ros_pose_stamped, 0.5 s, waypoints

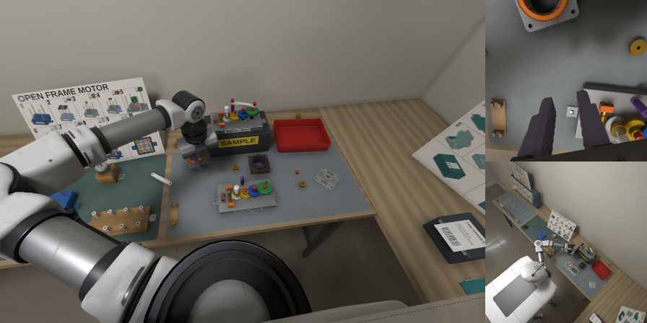R 671 58 129, 0 -1 -100, 33 -94 1, 24. Base. Head -9 52. Camera 244 -11 664, 61 -9 -79, -15 -99 0
pose: {position: {x: 0.6707, y: 0.0579, z: 0.1292}, orientation: {x: 0.986, y: 0.169, z: -0.003, w: 0.003}}
gripper: {position: 0.0240}
base: {forward: 0.0000, left: 0.0000, turn_left: 0.000}
head: {pan: -0.150, tilt: 0.909}

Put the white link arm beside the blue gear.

pose: {position: {x: 0.7255, y: 0.2417, z: 0.0655}, orientation: {x: 0.897, y: 0.441, z: -0.001, w: 0.000}}
base: {forward: -0.0001, left: 0.0000, turn_left: 0.000}
head: {pan: -0.151, tilt: 0.909}
